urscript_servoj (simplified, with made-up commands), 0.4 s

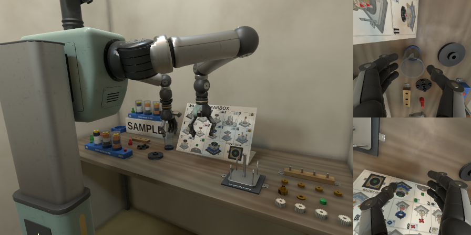R joints 108 59 -120 115 -73 2 43, 460 -325 983, 0 -1 -100, -20 98 -1, 66, tips 0 -43 145, 23 41 146, 0 42 146, -23 41 146. L joints 90 -11 -112 53 -71 12 144, 589 -76 925, 2 -1 -100, -98 20 -2, 63, tips 0 42 145, 23 -38 147, 0 -38 147, -23 -38 147. Torso joints 812. Base. Camera -486 -590 1291, 90 38 -22, 38 -92 -3
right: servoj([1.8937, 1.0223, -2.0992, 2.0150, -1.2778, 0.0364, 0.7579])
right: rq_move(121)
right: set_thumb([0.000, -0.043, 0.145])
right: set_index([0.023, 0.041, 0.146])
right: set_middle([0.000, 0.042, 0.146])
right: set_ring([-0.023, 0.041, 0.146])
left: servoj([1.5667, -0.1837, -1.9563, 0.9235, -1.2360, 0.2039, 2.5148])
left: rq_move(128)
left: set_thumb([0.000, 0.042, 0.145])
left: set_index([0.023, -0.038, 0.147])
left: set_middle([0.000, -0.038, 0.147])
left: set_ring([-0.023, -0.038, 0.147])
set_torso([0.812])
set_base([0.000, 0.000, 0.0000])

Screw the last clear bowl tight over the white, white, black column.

right: set_index([0.023, 0.042, 0.146])
right: set_ring([-0.023, 0.042, 0.146])
left: servoj([1.5617, -0.1842, -1.9577, 0.9222, -1.2322, 0.1992, 2.5144])
left: rq_move(182)
left: set_thumb([0.000, 0.031, 0.145])
left: set_index([0.023, -0.027, 0.146])
left: set_middle([0.000, -0.028, 0.146])
left: set_ring([-0.023, -0.027, 0.146])
set_base([0.000, 0.000, -0.0003])
